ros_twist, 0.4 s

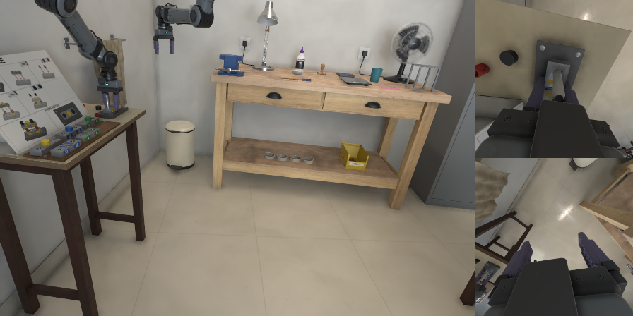R 503 -282 1008, 0 0 -100, 0 -100 0, 94. L 237 185 811, 0 0 -100, -80 -60 0, 36. Base. Camera -1058 768 1210, 60 -68 -42, -73 -68 7

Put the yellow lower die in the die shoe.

right_twist: {linear: {x: 0.000, y: 0.000, z: 0.000}, angular: {x: 0.00, y: 0.00, z: 0.00}}
right_gripper: {position: 0.094}
left_twist: {linear: {x: -0.001, y: 0.002, z: -0.004}, angular: {x: 0.00, y: 0.00, z: 0.00}}
left_gripper: {position: 0.051}
cmd_vel: {linear: {x: 0.000, y: 0.000}, angular: {z: 0.000}}
